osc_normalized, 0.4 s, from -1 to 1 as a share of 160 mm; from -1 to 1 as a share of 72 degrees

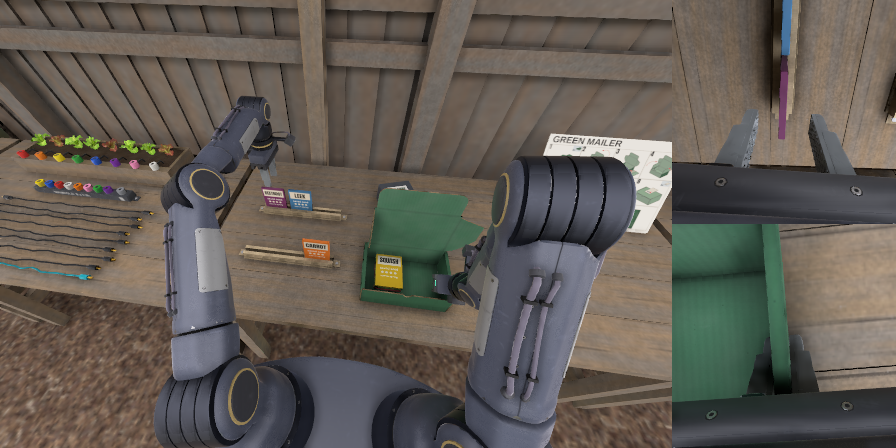R 424 -254 23, 48 0 -88, 0 -100 0, 9. L 661 315 163, 0 0 -100, -100 5 0, 44. Base. Head 8 50. Camera 49 12 701, 64 9 -77, 14 -99 0

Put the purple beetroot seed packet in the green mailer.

[0.000, 0.000, 0.000, 0.000, 0.000, 0.000, 1.00, 0.002, 0.009, -0.136, -0.002, 0.003, 0.010, 0.19, 0.000, 0.000, 0.000, 0.000, 0.000]
